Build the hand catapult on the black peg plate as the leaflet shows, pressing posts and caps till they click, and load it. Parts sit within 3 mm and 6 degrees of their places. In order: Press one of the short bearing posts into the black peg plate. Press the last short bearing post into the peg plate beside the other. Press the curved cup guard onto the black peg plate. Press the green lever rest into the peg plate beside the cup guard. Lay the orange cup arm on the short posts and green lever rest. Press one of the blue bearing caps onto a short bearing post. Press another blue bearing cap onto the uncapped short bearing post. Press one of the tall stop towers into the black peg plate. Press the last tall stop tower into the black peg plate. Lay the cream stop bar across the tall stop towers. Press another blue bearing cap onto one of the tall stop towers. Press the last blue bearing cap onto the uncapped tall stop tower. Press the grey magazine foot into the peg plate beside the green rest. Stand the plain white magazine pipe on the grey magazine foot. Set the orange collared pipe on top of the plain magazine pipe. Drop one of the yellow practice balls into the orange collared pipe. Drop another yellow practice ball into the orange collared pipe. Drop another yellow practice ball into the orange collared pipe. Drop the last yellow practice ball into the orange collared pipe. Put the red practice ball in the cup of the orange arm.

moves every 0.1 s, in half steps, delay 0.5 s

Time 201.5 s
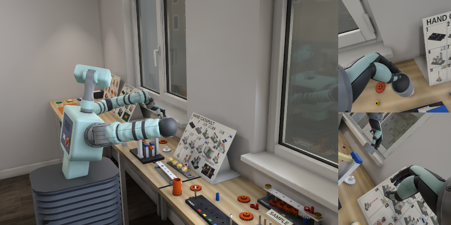C515 R489656701533581548546442567027t513520605i517559605m504559605e495616601 L482649747521585451419486443000t513466604i518456606m504455605e386629785

R496520499 L485502488495512502500
L496498494497504501500
Lt504489496m500504498
hold
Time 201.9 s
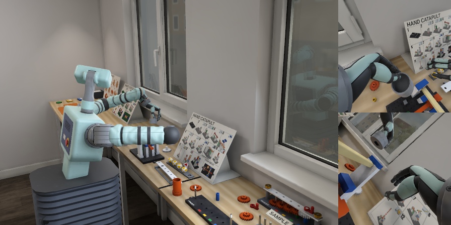C515 R485667712538575554542434562027t513520605i517559605m504559605e495630612 L472646743506579439408481467000t513466604i518456606m504455605e381630786

hold
hold
R501498496
R502498494 L499498496
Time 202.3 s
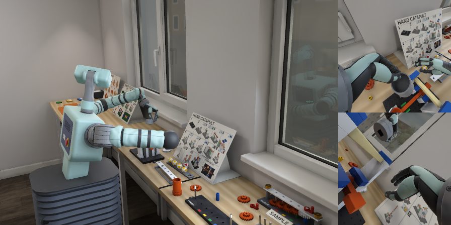C515 R484671713538575555542434562027t513520605i517559605m504559605e495632613 L469647741500577437406479475000t513466604i518456606m504455605e380631786

hold
hold
hold
R501470492e502476494 L496488499505494498500
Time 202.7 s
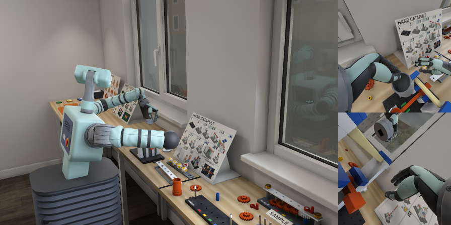C515 R484671713538575554542434562027t513520605i517559605m504559605e495632613 L469647741500577437406479475000t513466604i518456606m504456605e380631786

R506444483497500501500e504450482 L494484498510486497500
R516434461492500506500e502432456 L491500497514478496500
R525434439489500509500e497418429 L491520497518474496500
R533442424486500510500e486416413 L492532497520470496500
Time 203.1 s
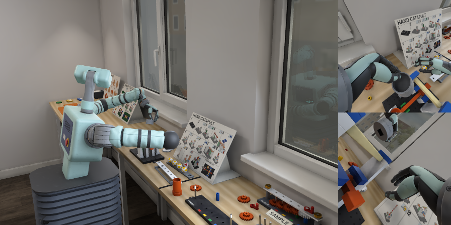C515 R485671712538575554542434562027t513520605i517559605m504559605e495632612 L469647741500577436406479475000t513466604i518456606m504456605e380631786

R537452418483500511500e475422402 L492538497522470497500
R538460414481500512500e464430403 L491546497522470497500
R539464412480498514500e452440405 L492552497522470499500
R541468413480498514500e447448410 L494564498521470501500
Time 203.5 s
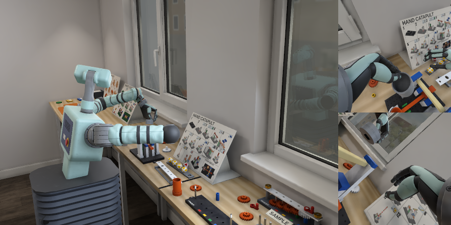C515 R488658704535579550544439565027t513520605i517559605m504559605e495618602 L468648741511583446410485458000t514466604i518456606m504456605e378628787

R541472413481500512500 L493576495521470501500
R542476411481500512500 L492582497516476501500
R542474411481500512500 L496576499510484501500
R539478412481500512500 L496564499506492502500
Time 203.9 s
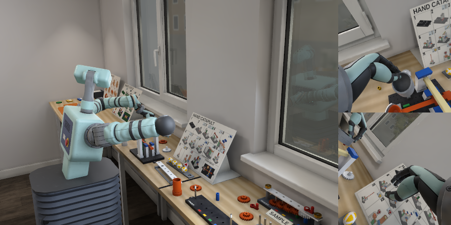C515 R497650685527588539549453573027t513520605i517559605m504559605e488602580 L467659742523590464423495437000t514466604i518456606m504456605e379630787

R539480412481500512500 L496546499
R542484411480500514500 L498526499
R542488411478498514500 L498512499
R538492416481498512500 L498506499
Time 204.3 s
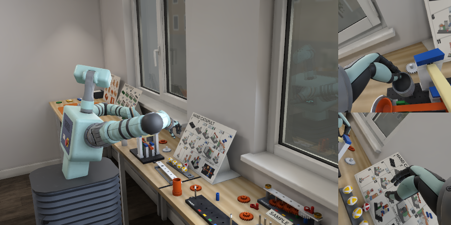C515 R506645665518595526552468579027t513520605i517559605m504559605e475596563 L467677742528594480435502424000t514466604i518456606m504456605e384640784

R533494423482498511500
R529498436484498509500 Lt502488496i499510496
R522504448487500508500
R513514469
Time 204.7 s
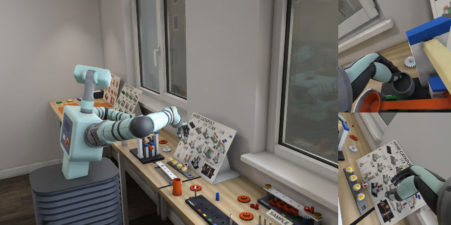C515 R515642645508599513554485583027t513520605i517559605m504559605e466596554 L467684742527594481436503423000t514466604i518456606m504456605e384645783

R505518485496500501500
R500512494
hold
hold
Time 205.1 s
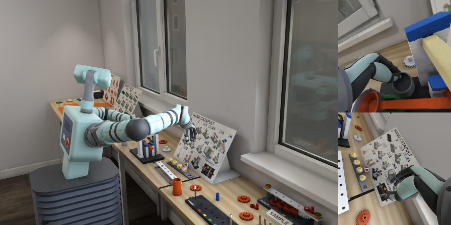C515 R522642630501600502554498584027t513520605i517559605m504559605e464597552 L467685742527594481436503423000t514466605i518456606m504456605e384645783

hold
hold
L497498501
R497496501
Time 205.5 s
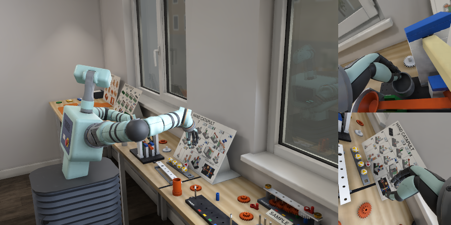C515 R523646628500600500554499584027t513520605i517559605m504559605e464598552 L467685742527594481436503423000t514466605i518456606m504456605e384645783

hold
L497496501
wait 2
L497502501498504499500
L497504501498506499500
L497504501498504499500
L500504500
L498502499
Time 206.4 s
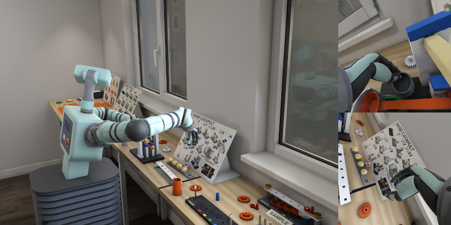C515 R523645628501600500554499584027t513520605i517559605m504559605e464598552 L467685742527594481436503423000t514466605i518456606m504456605e384645783

R497498501 L496500499
L496500499
L498500499
L498502499t501488495m500502499
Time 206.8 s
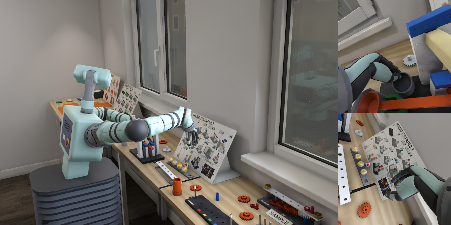C515 R523645629501600500554499584027t513520605i517559605m504559605e464598552 L467686742527594479434502425000t514466605i518456606m504456605e382645783

L498504499
L497502501
hold
hold
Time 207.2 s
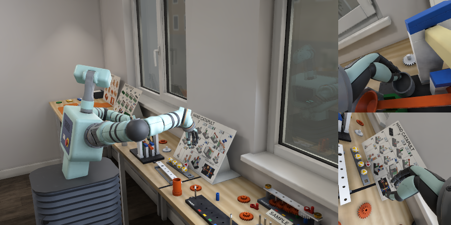C515 R523646629501600500554499584027t513520605i517559605m504559605e464598552 L466687742527594479434502425000t514466605i518456606m504456605e382646783

hold
Lt501494498i499505498m500501499
Lt500500501i500501500m500501500
Lt500501500i500499500m500499500
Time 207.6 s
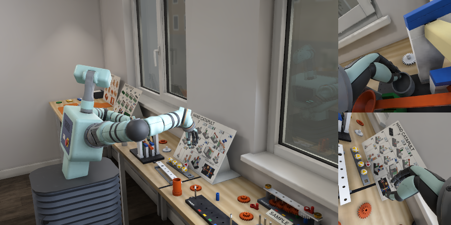C515 R523646629501600500554499584027t513520605i517559605m504559605e464598552 L466688742527594479434502425000t513466604i518456606m504456605e382646783

Lt500501500i500498500m500498500
L498498499t500502499i500498500m500497500
Lt500502499i500495500m500496500
Lt500508499i500485500m500491500
Lt500509499i500485497
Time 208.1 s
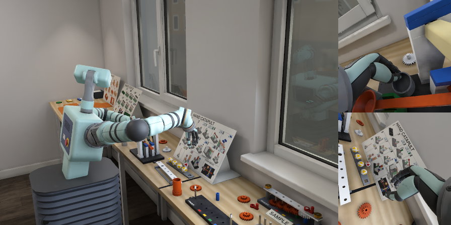C515 R523646629501600500554499584027t513520605i517559605m504559605e464598552 L466688742527594479434502425000t513467605i518455606m504456605e382646783

Lt500506500i500490497
Li500497499
Li500501501
Li500502501
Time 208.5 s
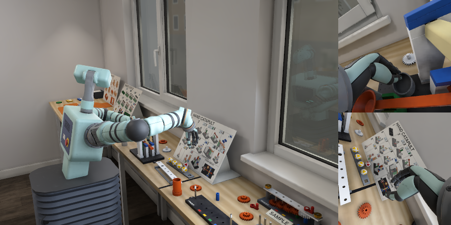C515 R523646629501600500554499584027t513520605i517559605m504559605e464598552 L466688742527594479434502425006t513470604i518453607m504451605e382646783

L496498499
L495502496i500501500
L493506495
L495508496
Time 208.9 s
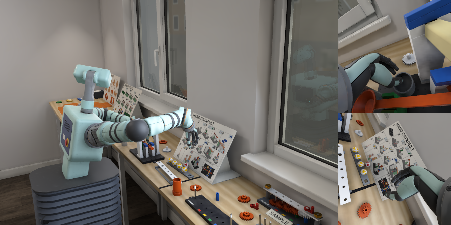C515 R523646629501600500554499584027t513520605i517559605m504559605e464598552 L466688742527594479434502425019t513476604i518443605m504445605e382646783

L498512499
L500516500t499501501
L500518500t498502501
hold
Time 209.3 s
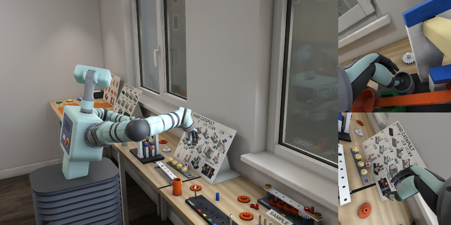C515 R523646629501600500554499584027t513520605i517559605m504559605e464598552 L466689742527594479434502425018t513476604i517445605m504445605e382647783

R501498503 L501510503
L502496501t497504502
L502490501t496505501
Lt497504501
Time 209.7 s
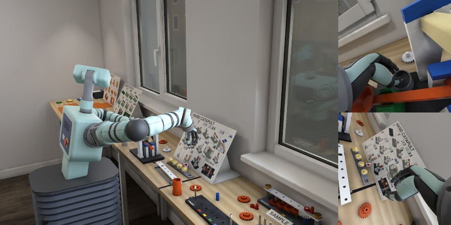C515 R522645628501600500554499584027t513520605i517559605m504559605e464598552 L465690741527594478433502425016t514473603i517445605m504445605e381648783

R494494498500500500500
R494494498 Lt501499500
hold
R495490496t500494500i500505500m500506501 L497482501t502504499i500494500m500494500
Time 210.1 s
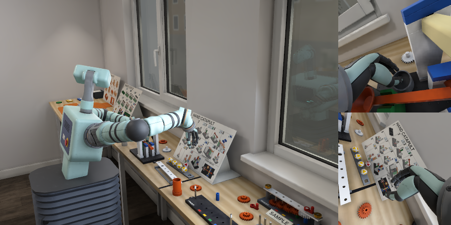C515 R523646629500600500554500584027t513520605i517559605m504559605e464598552 L466689742526594478434501425018t512476605i517445605m504445605e382647783

R488476487t500489500i500511500m500512501 L497456501500502500500t501510499i500489500m500489500
R470482471500496500500t500485500i500514500m500515500 L484434509501508503500t501515499i500484500m500484500
R450506449500492500500t500489500 L463424521504516506500t500515500i500485500m500485500
R439530437500492500500e439530456 L445430532508524507500
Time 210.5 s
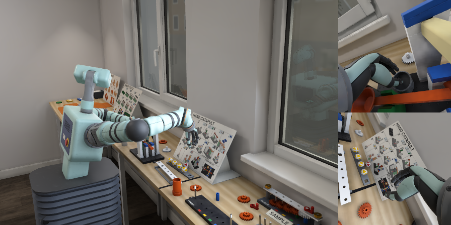C515 R522645629500600500554500584027t513520605i517559605m504559605e464598552 L466689741527594479434502425020t512477605i517445605m504445605e382647783

R440548435499492502500 L433444540509530510500
R446562441499490502500 L427460545511532510500
R454574450499492502500 L429472545512532508500
R464580462499494502500 L429480545512532508500
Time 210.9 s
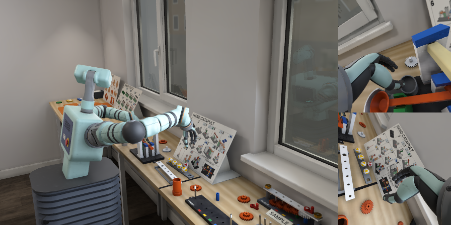C515 R517644622501600500551499586053t513507605i517572606m504572605e457600546 L462676744524595479429502430046t513490604i518431605m504431605e378637786

R477576475e486512493 L427486545512532508500
R486564485 L426492542512532508500
R492550493 L426498542512534508500
R497532497 L428506543513532506500
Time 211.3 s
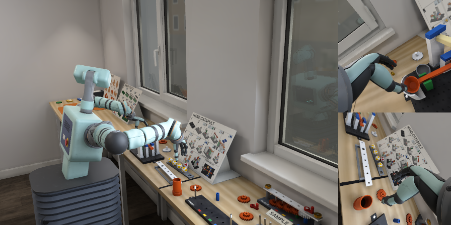C515 R505658609500600501546499589057t513505605i517574605m504574605e443607538 L446667753513598483415502448057t513496604i518426605m504426605e356620787

R498510499 L432512542513530505500e462438451
L441520537512526502500
L452530530510520501500
L466536520506514502500
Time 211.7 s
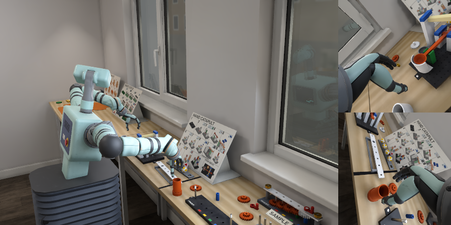C515 R502673605500600500545500589057t513504605i517574605m504574605e441608537 L430666763504599490404501471057t513496604i518426605m504426605e338597778

L484536509
L495528502501502503500
L498512499
hold
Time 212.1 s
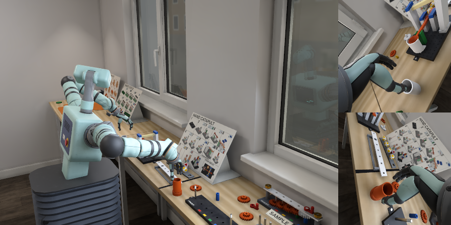C515 R501675605500600500545500589057t513504605i517574605m504574605e441608537 L417671771501600499400501491057t513496604i518426605m504426605e332587769

hold
hold
hold
hold
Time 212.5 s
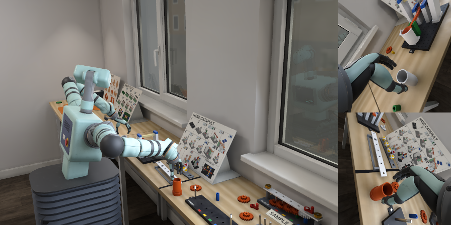C515 R502675605500600500545500589057t513504605i517574605m504574605e441608537 L415677772500600500400500494057t513496604i518426605m504426605e333590771

R500498500
hold
R499498497
hold
R498498499
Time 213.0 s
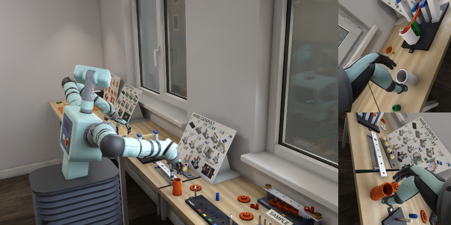C515 R501675605500600500545500589057t513504605i517574605m504574605e441608537 L415677772500600500400500494057t513496604i518426605m504426605e333590771

L498500499
L498518499
L498534499501500498500
L498530499
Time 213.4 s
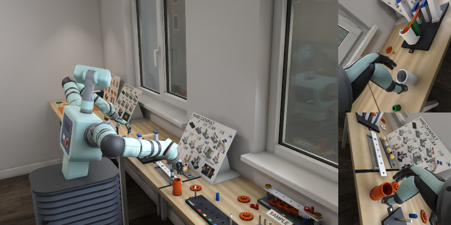C515 R502675605500600500545500589057t513504605i517574605m504574605e441608537 L415677772500600500400500494057t513496604i518426605m504426605e333590771

L498516499
L498506499
hold
hold
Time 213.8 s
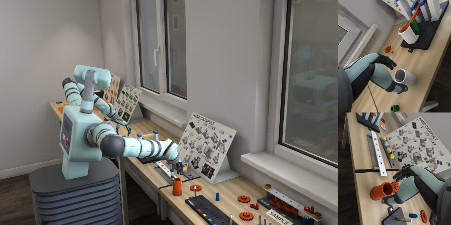C515 R502675605500600500545500589057t513504605i517574605m504574605e442608537 L415682772500600500400500494057t513496604i518426605m504426605e334593773

Lt501492500i500507500m500505500
Lt501488501i501506501m499503502
Li503505500m499506500
Lt501488500i502508500m499507499
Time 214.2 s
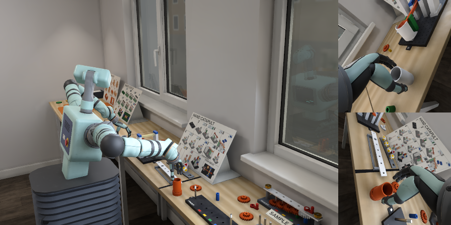C515 R502675605500600500545500589057t513504605i517574605m504574605e442608537 L415684772500600500400500494057t513496604i518426605m504426605e335594775

Lt501488499m500507499
Lt501488498i500507499m500507498
Lt501489499i500507499m501507498
Lt500488498
Lt498488498m501506499
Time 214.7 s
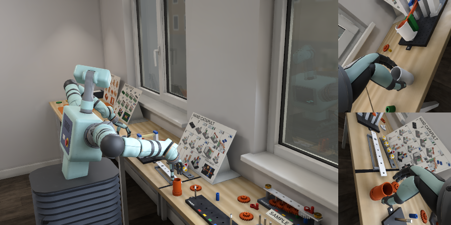C515 R502675605500600500545500589057t513504605i517574605m504574605e442608537 L415684772500600500400500494042t514485605i519432606m503430606e335594775

Lt498488498
hold
hold
L503472499500498500500
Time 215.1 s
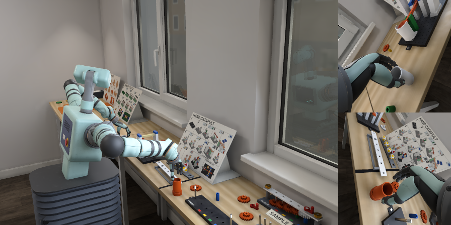C515 R502675605500600500545500589057t513504605i517574605m504574605e442608537 L415684772500600500400500494034t514482605i520435605m503435604e335594775

L509446499500496500500
L534436495499490502500
L560436491499484504500
L576444488499478504500
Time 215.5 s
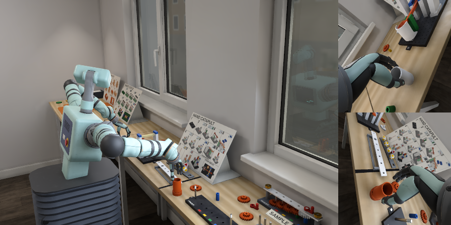C515 R502675605500600500545500589057t513504605i517574605m504574605e442608537 L415684772500600500400500494034t512482605i521436605m503435605e335594775

L583454486499474504500
L587462481499470504500
L584468476499468504500e604592547
L581472469501466504500
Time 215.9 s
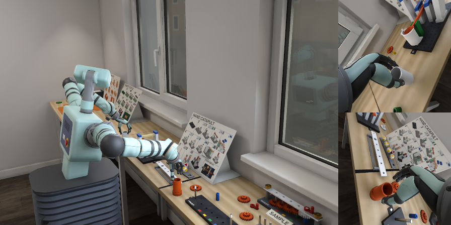C515 R502675605500600500545500589057t513504605i517574605m504574605e442608537 L421673772499600500401499488034t512482606i521436605m503435605e336594774

L574478462501466504500
L564484457499468504500
L552488453499468504500
L542492451499466504500
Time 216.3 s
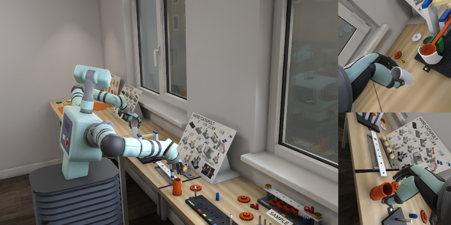C515 R502675605500600500545500589057t513504605i517574605m504574605e442608537 L440664768495600497406494467034t512482606i521436605m503435605e352613786

L535498447499466504500
L525504441497466503500
L515512439495466502500
L506520445496472501500
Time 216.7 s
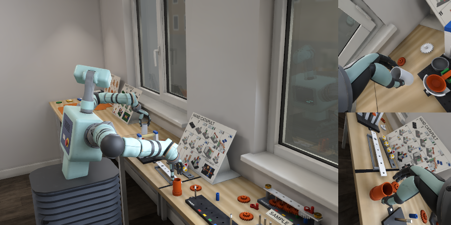C515 R502675605500600500545500589057t513504605i517574605m504574605e441608537 L456660759492599494417490445034t512482606i521436605m503435605e378620787

L501528454497478501500
L497532472497486501500
L496532488
L497522497
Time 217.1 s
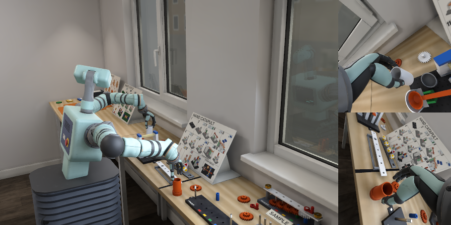C515 R502675605500600500545500589057t513504605i517574605m504574605e441608537 L463661747491599489435486425034t512482606i521436605m503435605e396617782

L498512499
L497506501
hold
hold
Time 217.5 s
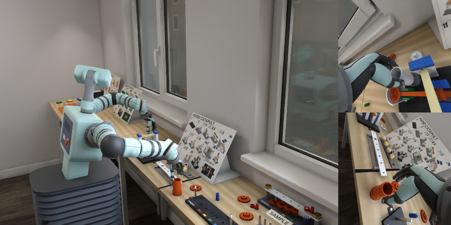C515 R502675605500600500545500589057t513504605i517574605m504574605e441608537 L464668738492599486447484417034t512482606i521436605m503435605e403619779

hold
L498502499
L500508500
L500508500
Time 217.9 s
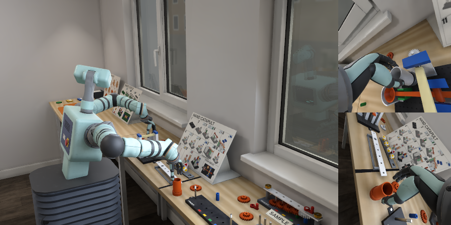C515 R502675605500600500545500589057t513504605i517574605m504574605e441608537 L464671738492599486446484417034t512482606i521436605m503435605e403620779

L497506501
L499504504500498500500
L501502504502498501500
L496500499508500494500
L492500493515502488500
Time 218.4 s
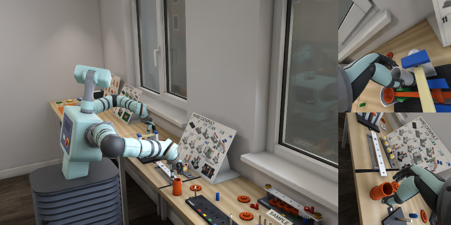C515 R502675605500600500545500589057t513504605i517574605m504574605e441608537 L464673738492599486446484417034t512482606i521436605m503435605e403621778

L491504490516500491500
L491508490513500494500
L494508494506500496500
L496506499
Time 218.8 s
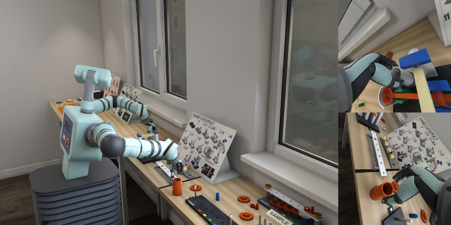C515 R502675605500600500545500589057t513504605i517574605m504574605e441608537 L465674738492599487447485416034t512482606i521436605m503435605e404622778

hold
hold
hold
R497518501 L498500499t500494499i500503499m500503499
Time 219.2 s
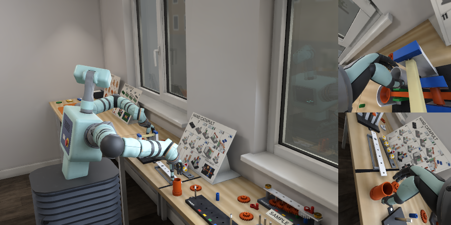C515 R502675605500600500545500589057t513504605i517574605m504574605e441608537 L463676737498600498446497416034t512482606i521436605m503435605e406622777

R497538501498498499500e528486512 Lt499500500i500501500m500501500
R498532499e524484510 Lt500501500i500499500m500499500
R497518501e516490508 Lt500501500i500498500m500498500
Re508494503 Lt500502500i500497500m500497500
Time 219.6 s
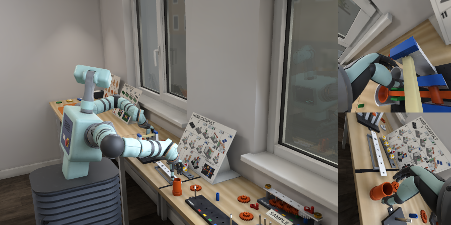C515 R502675605500600500545500589057t513504605i517574605m504574605e441608537 L463676737499600498446497416034t512482606i521436605m503435605e406622777

Lt500502500i500497500m500497500
Lt501511499i499492500m500492500
L497498501t501512499i498490500m500490501
Lt501509499i498494500m500493501
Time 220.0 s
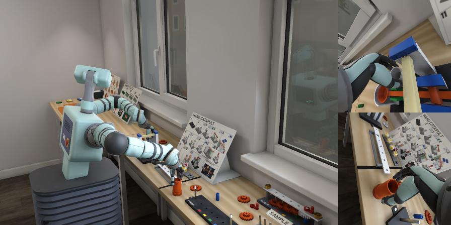C515 R502682605500600500544500590057t513504605i517574605m504574605e445606539 L464677736499600498446497416037t511484606i521435605m503433605e406622777

Li498498500m500498500
Lm500502500
Li499501500m500503500
hold
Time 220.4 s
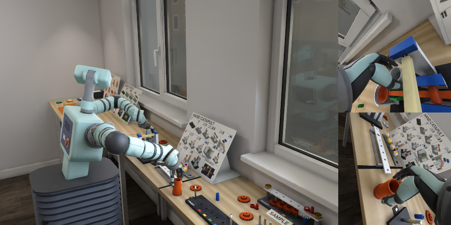C515 R502682605500600500544500590057t513504605i517574605m504574605e445606539 L463677737499600498446497416052t512491605i520428605m503426605e406623777

hold
Rt502512500i501492500m500495500
Rt501511500i502497501m499497501
Rt501512500i502492500m499493499
Rt501512500i502492500m500493499
Rt501511499m500493499
Rt501511499i500493499m500493498
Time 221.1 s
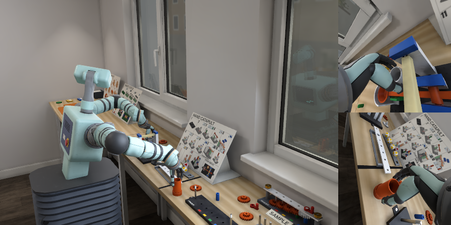C515 R502682605500600500544500590057t513505605i517574605m504574605e445606539 L464677737499600498446497416057t512495605i518426605m503426605e406623777

Rt500512498i500493499m500493498
Rt499512498i499493499
Rt498512498
hold
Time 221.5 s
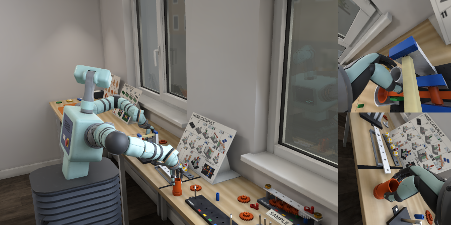C515 R502682605500600500544500590036t514518605i520566606m503567604e445606539 L464677737499600498446497416057t512495605i518426605m503426605e406623777

hold
R497468503 L497492501
R495436507 L499484504
R490418522 L497462503e497484501
